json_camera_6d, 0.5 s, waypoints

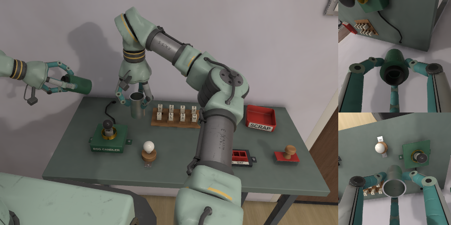R -102 -37 752, -4 76 65, -73 -46 49, 41, tips 0 -29 146, 24 14 146, -24 14 145. L -356 -107 846, 63 14 76, -66 61 43, 52, tips 0 34 146, 30 -17 146, -29 -17 146. Camera 641, 4 -76 -64
{"right": {"position": [-0.102, -0.037, 0.752], "rotation": [-0.677, 0.455, -0.578, -0.735, -0.464, 0.495], "gripper": 0.041, "thumb": [0.000, -0.029, 0.146], "index": [0.024, 0.014, 0.146], "middle": [-0.024, 0.014, 0.145]}, "left": {"position": [-0.356, -0.107, 0.846], "rotation": [0.405, 0.778, -0.480, -0.661, 0.612, 0.434], "gripper": 0.052, "thumb": [0.000, 0.034, 0.146], "index": [0.030, -0.017, 0.146], "middle": [-0.029, -0.017, 0.146]}}

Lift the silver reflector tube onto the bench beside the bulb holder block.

{"right": {"position": [-0.002, -0.004, 0.795], "rotation": [-0.737, 0.418, -0.531, -0.675, -0.497, 0.546], "gripper": 0.026, "thumb": [0.000, -0.020, 0.143], "index": [0.013, 0.007, 0.141], "middle": [-0.013, 0.008, 0.141]}, "left": {"position": [-0.357, -0.107, 0.846], "rotation": [0.406, 0.778, -0.480, -0.660, 0.613, 0.435], "gripper": 0.037, "thumb": [0.000, 0.008, 0.136], "index": [0.000, 0.001, 0.130], "middle": [0.000, 0.001, 0.131]}}
